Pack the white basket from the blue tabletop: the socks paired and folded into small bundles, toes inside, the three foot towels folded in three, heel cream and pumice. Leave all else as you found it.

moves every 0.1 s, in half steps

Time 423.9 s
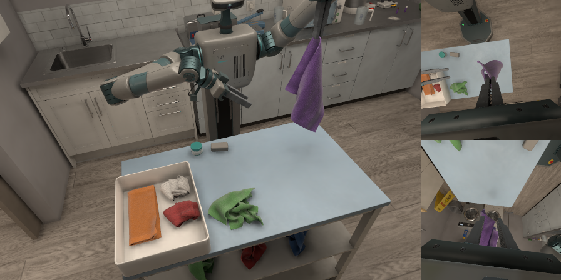C541 R528647474575564514481500598037e399630484 L589594490500600501596500527003e624565557

hold
hold
hold
hold
hold
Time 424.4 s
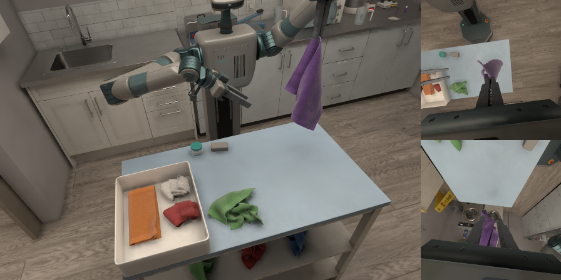C541 R528647474575564514481500598037e399630484 L589594490500600501596500527003e624565557

hold
hold
hold
hold
hold
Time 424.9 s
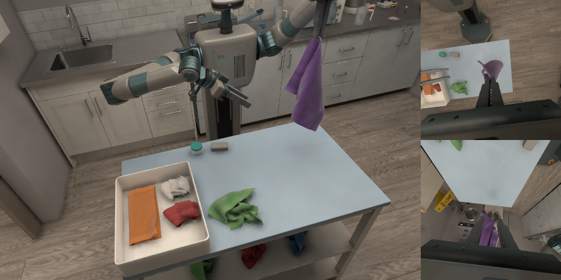C541 R528647474575564514481500598037e399630484 L589594490500600501596500527003e624565557

hold
hold
hold
hold
hold
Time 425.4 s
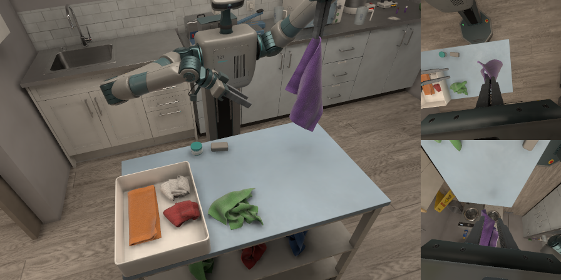C541 R528647474575564514481500598037e399630484 L589594490500600501596500527003e624565557

hold
hold
hold
hold
hold
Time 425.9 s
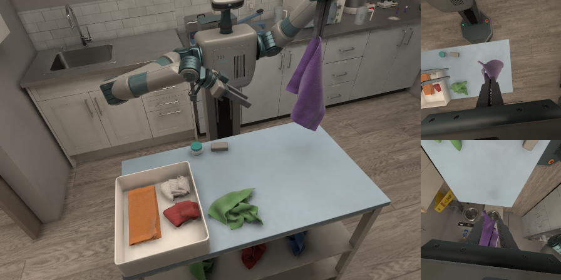C541 R528647474575564514481500598037e399630484 L589594490500600501596500527003e624565557

hold
hold
hold
hold
hold
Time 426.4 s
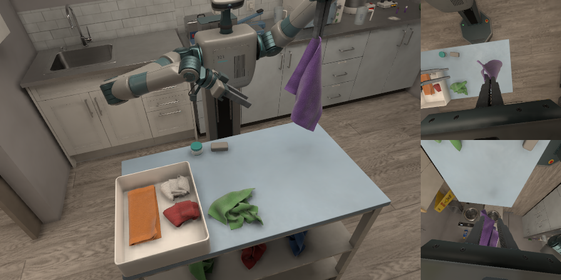C541 R528647474575564514481500598037e399630484 L589594490500600501596500527003e624565557

hold
hold
hold
hold
hold
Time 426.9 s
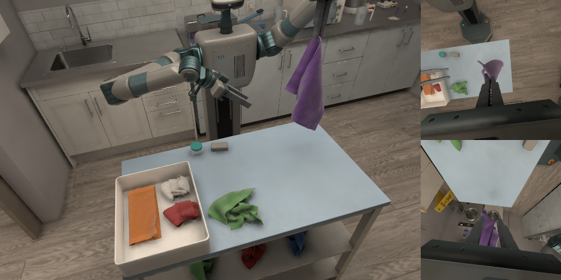C541 R528647474575564514481500598037e399630484 L589594490500600501596500527003e624565557

hold
hold
hold
hold
hold
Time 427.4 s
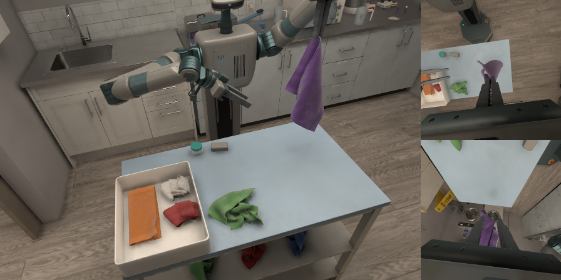C541 R528647474575564514481500598037e399630484 L589594490500600501596500527003e624565557

hold
hold
hold
hold
hold
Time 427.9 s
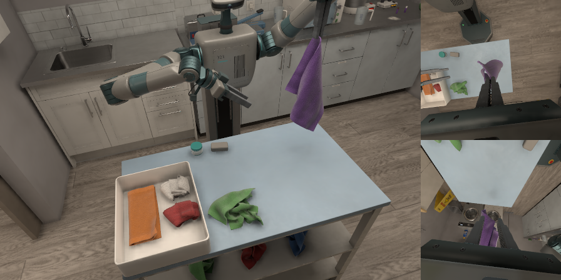C541 R528647474575564514481500598037e399630484 L589594490500600501596500527003e624565557

hold
hold
hold
hold
hold
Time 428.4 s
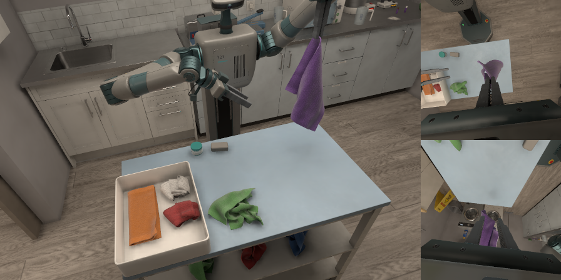C541 R528647474575564514481500598037e399630484 L589594490500600501596500527003e624565557

hold
hold
hold
hold
hold
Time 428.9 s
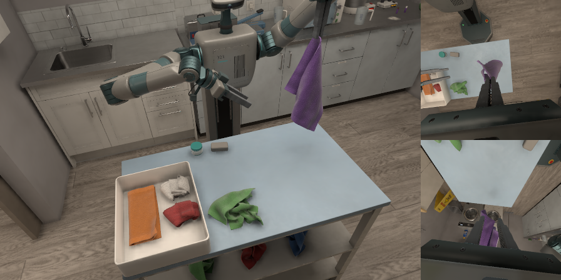C541 R528647474575564514481500598037e399630484 L589594490500600501596500527003e624565557

hold
hold
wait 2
R515496508495498497500 L501498504500492500500
R529492511488494496500 L501498504500486500500
R541490516485492492500 L501498504500480500500
